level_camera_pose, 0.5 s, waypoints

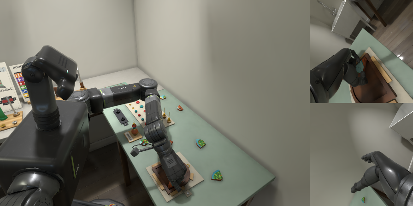R 114 420 121, 51 -9 85, 86 0 -52, 96, tips 15 -12 123, 21 106 124, 4 106 125, -13 107 122, -28 104 102. L 65 665 422, 22 97 9, -40 0 92, 19, tips 17 -23 107, 17 -69 108, 6 -45 63, -10 -43 56, -22 -42 50. Base. Camera 678, -1 56 83, 100 2 0
R528605280551491585586500448096t500500500i500500500m500500500r500500500l500500500 L516666356522597509460500592019t500500500i500500500m500500500r500500500l500500500 B500500500

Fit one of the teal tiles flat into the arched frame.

L516665355522597510460500592022t500503500i500497500
